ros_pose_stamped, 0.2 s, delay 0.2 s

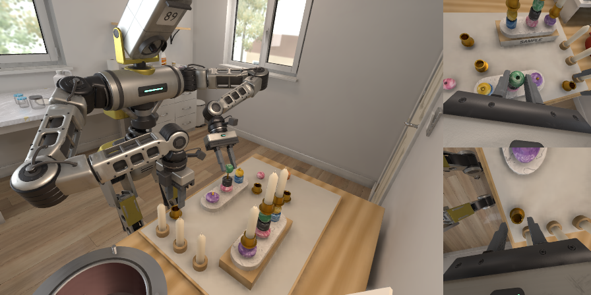R 367 -127 904, -1 0 -100, 100 -1 -1, 42. L 410 73 950, 63 -26 -73, -38 -93 0, 31. Base. Camera 782 -468 1372, -53 70 -47, 77 63 7
right_pose: {position: {x: 0.3674, y: -0.1272, z: 0.9040}, orientation: {x: -0.710, y: -0.704, z: 0.002, w: 0.002}}
right_gripper: {position: 0.0425}
left_pose: {position: {x: 0.4102, y: 0.0731, z: 0.9502}, orientation: {x: 0.912, y: -0.178, z: 0.361, w: 0.073}}
left_gripper: {position: 0.0306}
base: {forward: 0.0000, left: 0.0000, turn_left: 0.000}

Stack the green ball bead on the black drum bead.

right_pose: {position: {x: 0.3674, y: -0.1260, z: 0.8723}, orientation: {x: -0.710, y: -0.704, z: 0.002, w: 0.001}}
left_pose: {position: {x: 0.4102, y: 0.0729, z: 0.9229}, orientation: {x: 0.912, y: -0.178, z: 0.362, w: 0.072}}
left_gripper: {position: 0.0000}
